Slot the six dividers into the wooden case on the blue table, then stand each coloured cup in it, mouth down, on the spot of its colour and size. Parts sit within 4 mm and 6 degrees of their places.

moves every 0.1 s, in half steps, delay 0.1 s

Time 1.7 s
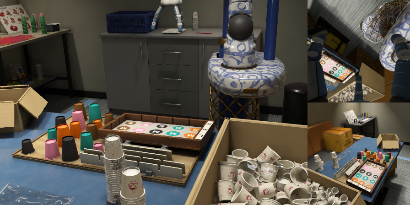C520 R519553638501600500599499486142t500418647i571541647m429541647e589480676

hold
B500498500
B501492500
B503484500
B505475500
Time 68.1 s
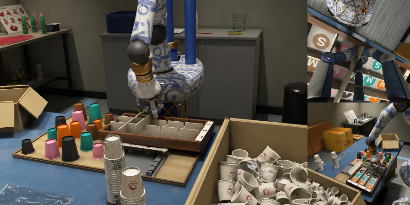C520 R496616551517594529592495462020t500482647i515509647m484510647e503492579

R498494486489500505500
R496490479484498507500
R494488473481498509500
R491488470480500511500
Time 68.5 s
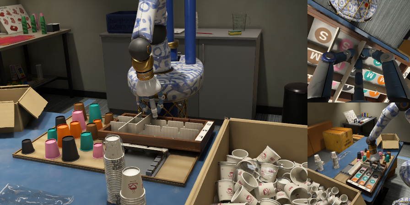C520 R496614547513597521593495463020t500482647i515509647m485509647e504490581

R490492471480500511500
R488496473480500511500
R490498471477500511500
R491498470477498511500
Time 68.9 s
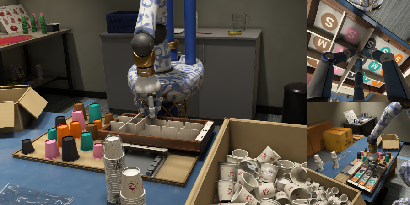C520 R493613541505600506593497464020t500482647i515509647m485509647e505487585

R490500471480498511500
R491500476484500509500
R492500483487500507500
hold
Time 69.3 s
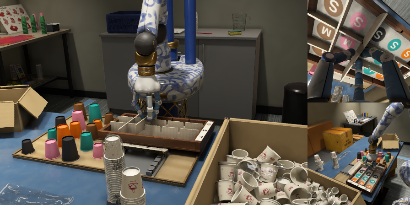C520 R491613535498600493594499465020t500482647i515509647m485509647e507486586

R500500497496500501500
R501500499
hold
Rt500503500i498499500m502498500
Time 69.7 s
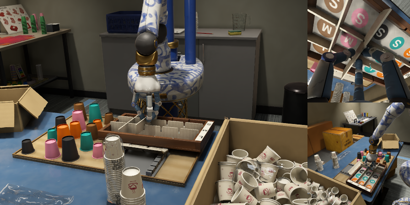C520 R491613534497599490594499465020t500482647i515509647m485509647e507486587

Rt500505500i496497500m504497500
hold
Rt500505500i496497500m504497500
Rt500505500i495498500m504497500
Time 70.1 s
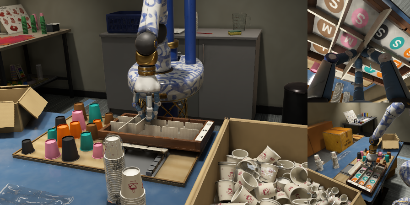C520 R491613534497599490594499465011t500487647i512507647m488507647e507486587

Rt500505500i495498500m504498500
Rt500499500i495497500m505497500
Rt500499499i500499499m506497499
Rt500499499m506496499
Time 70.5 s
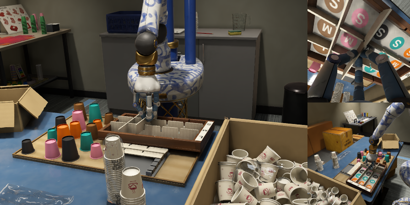C520 R491613534497599490594499465005t500488647i508506648m491506648e507486587

Rt500506498i496497498m503498498
Rt500510497i491495496m505496496
Rt500512495i487492493m508494493
Rm509493493
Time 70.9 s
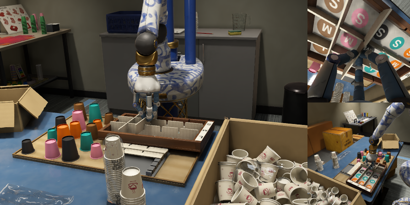C520 R491613534497599490594499465002t500490647i507505647m493505647e507486587

Ri490492493
Ri491492494
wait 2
R499500499501500499500
R499500499504500499500
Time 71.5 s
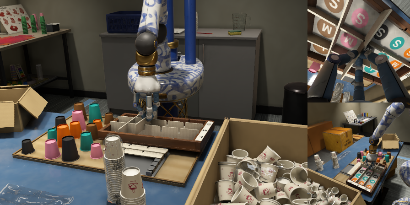C520 R491613534497599490594499465001t500490647i506505646m494505646e507486587

R499502499504500499500
R499506499
R500510500m508492494
R500510500
